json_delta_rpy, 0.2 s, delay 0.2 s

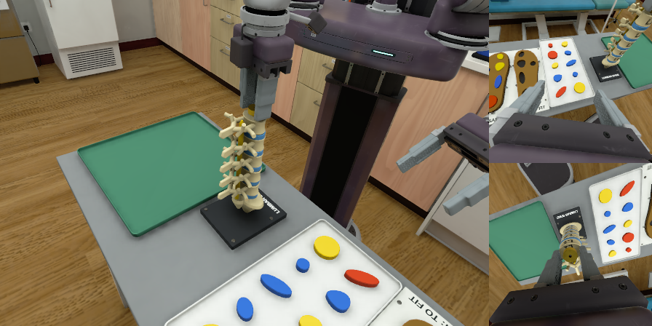R 471 -46 278, 0 -1 -100, 40 91 0, 36. L 401 244 216, 60 -46 -65, -64 -77 -5, 94. Base. Camera 876 191 532, -66 -41 -63, -57 82 6

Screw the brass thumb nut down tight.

{"right": {"position": {"x": 0.0, "y": 0.0, "z": 0.6}, "rotation": {"roll": 0.0, "pitch": 0.0, "yaw": 23.7}}}
